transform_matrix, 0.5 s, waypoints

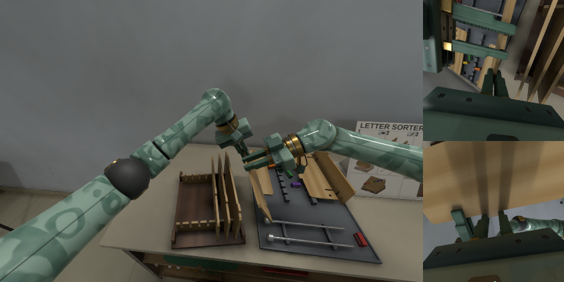R 480 -111 998, -2 87 -50, -100 -2 0, 21. L 544 -117 979, -7 -50 -86, -2 87 -50, 5. Base. Head 0 39. Camera 170 0 1340, 78 0 -63, 0 -100 0
right matrix: 0.011 -1.000 -0.017 0.480 -0.500 -0.021 0.866 -0.111 -0.866 -0.001 -0.500 0.998; gripper: 0.021
left matrix: -0.997 -0.020 -0.073 0.544 0.019 0.866 -0.500 -0.117 0.073 -0.500 -0.863 0.979; gripper: 0.005
base: 0.000 0.000 0.000
head: 0.002 0.681

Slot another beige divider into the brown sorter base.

right matrix: 0.011 -1.000 -0.019 0.481 -0.501 -0.022 0.865 -0.115 -0.865 0.000 -0.501 1.000; gripper: 0.036
left matrix: -0.997 -0.018 -0.072 0.544 0.020 0.866 -0.500 -0.117 0.071 -0.500 -0.863 0.979; gripper: 0.000
